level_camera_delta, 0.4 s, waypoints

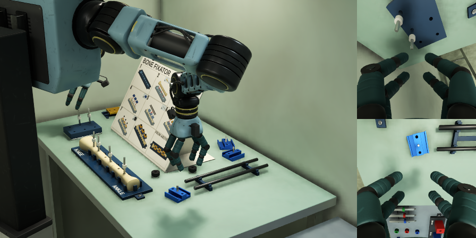R 19 654 1324, 0 100 0, 85 0 52, 43, tips 19 -29 131, 19 30 132, -19 29 131, -19 -29 131. L -384 674 1850, -41 91 -1, 1 -1 -100, 24, tips 18 20 131, 19 -20 131, -19 -20 131, -19 19 131. Base. Camera 795, 0 37 93, 100 0 0

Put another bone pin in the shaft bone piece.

R500500500500500500500i500500500m500500500r500500500 L497552508500497502501t500500500i500500500m500500500r500500500 B500500500
